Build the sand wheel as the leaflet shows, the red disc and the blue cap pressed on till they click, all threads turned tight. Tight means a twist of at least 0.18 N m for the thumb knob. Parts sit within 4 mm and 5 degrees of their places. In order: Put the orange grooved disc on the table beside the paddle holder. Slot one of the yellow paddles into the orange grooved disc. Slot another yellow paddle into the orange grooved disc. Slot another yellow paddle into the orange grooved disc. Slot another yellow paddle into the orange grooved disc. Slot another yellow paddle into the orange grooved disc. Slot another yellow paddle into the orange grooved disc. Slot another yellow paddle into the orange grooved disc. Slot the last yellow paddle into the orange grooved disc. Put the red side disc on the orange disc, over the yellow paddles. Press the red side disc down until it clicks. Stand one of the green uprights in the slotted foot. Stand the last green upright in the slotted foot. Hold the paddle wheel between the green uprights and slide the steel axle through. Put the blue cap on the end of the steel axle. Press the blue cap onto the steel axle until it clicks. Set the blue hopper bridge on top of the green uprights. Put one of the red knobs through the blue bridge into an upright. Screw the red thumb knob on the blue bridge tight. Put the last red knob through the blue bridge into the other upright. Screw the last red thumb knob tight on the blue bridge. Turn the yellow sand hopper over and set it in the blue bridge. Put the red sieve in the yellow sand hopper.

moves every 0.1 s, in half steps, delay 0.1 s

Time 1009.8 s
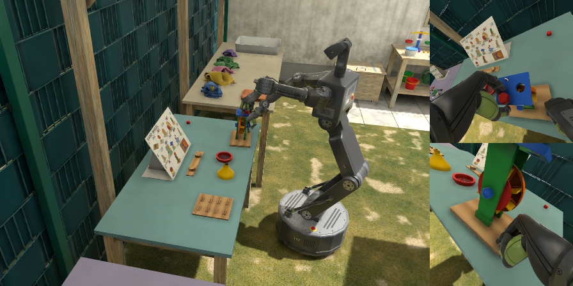C531 R570806812495595468403488479000t521544580i517547624m506544575r490540566l478538560e656726856 L562757793499600501590501543036t515479625i524428626m507428626r490460566l478461560e580687731

Ri495529504 L498502501499432498500
L498500501499456498500e506500529
L498500499500478500500
hold
hold
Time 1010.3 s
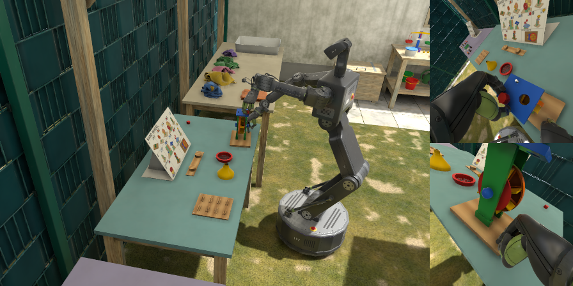C531 R570806812495595468403488479000t521544580i517547624m506544575r490540566l478538560e656726856 L562757793499600500554501584036t515479625i524428626m507428626r490460566l478461560e581688743

hold
hold
Lt500498500i500502500m500502500
Lt500494500i500506500m500506500
hold
Lt499495500i500506500m500506500
